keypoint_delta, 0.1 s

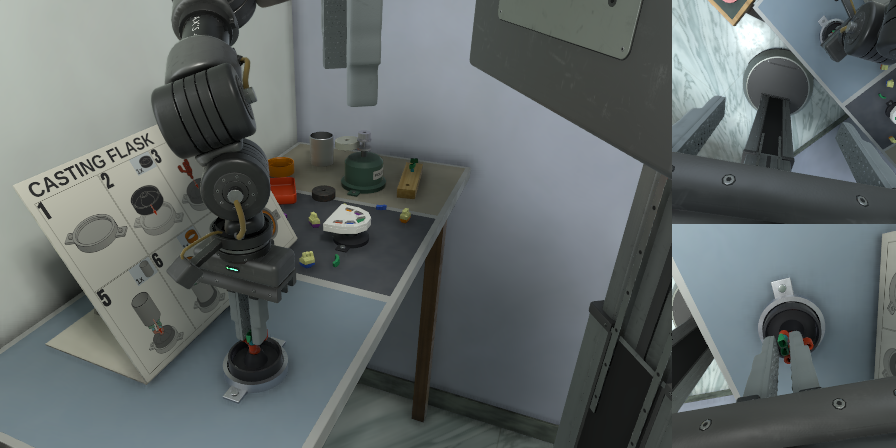R -109 440 532, 0 100 0, -92 0 40, 13. L 8 95 431, 0 100 0, -16 0 99, 110. Base. Camera 519, 0 48 88, 100 1 0

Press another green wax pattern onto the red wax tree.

R501480503505500499495500501 L500500500
